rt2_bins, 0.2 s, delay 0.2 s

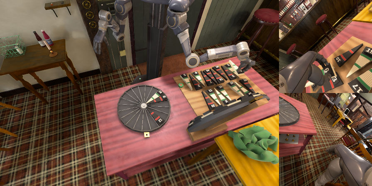R 335 -266 184, 0 0 -100, 100 0 0, 96, tips 15 -12 123, 21 106 124, 4 106 125, -13 107 122, -28 104 102. L -32 752 102, 0 0 -100, 67 -74 0, 26, tips 15 -26 124, 24 -67 125, 6 -67 125, -10 -43 56, -22 -42 51. Base. Camera 994 475 887, -49 -31 -82, -50 86 -3

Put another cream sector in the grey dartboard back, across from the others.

0 128 128 128 128 128 128 0 128 128 128 128 128 128 128 128 128 128 128 128 128 128 128 130 127 128 128 127 127 225 128 128 128 128 128 128 128 128 128 128 128 128 128 128 128 128 128 128
